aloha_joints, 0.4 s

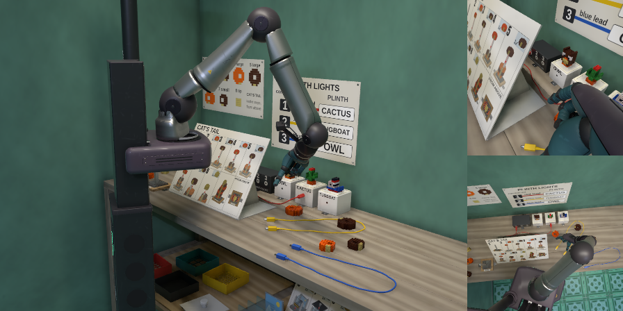R joints 28 48 -3 105 -136 -66 68, 380 -54 160, -43 26 -86, 51 86 0, 70, tips 15 -12 123, 15 104 124, 6 43 74, -10 40 66, -21 39 59. Torso joints 792. Base. Camera -212 -1426 602, 29 93 -24, 95 -30 0
[0.482, 0.832, -0.057, 1.836, -2.367, -1.145, 1.180, 0.73, 0.015, -0.012, 0.123, 0.015, 0.104, 0.124, 0.006, 0.043, 0.074, -0.010, 0.040, 0.066, -0.021, 0.039, 0.059, 0.792, 0.000, 0.000, 0.000]

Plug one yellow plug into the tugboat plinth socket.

[0.409, 1.071, -0.053, 1.599, -2.447, -1.246, 1.213, 0.46, 0.015, 0.004, 0.124, 0.015, 0.079, 0.126, 0.006, 0.043, 0.074, -0.010, 0.040, 0.066, -0.021, 0.040, 0.059, 0.792, 0.000, 0.000, 0.000]
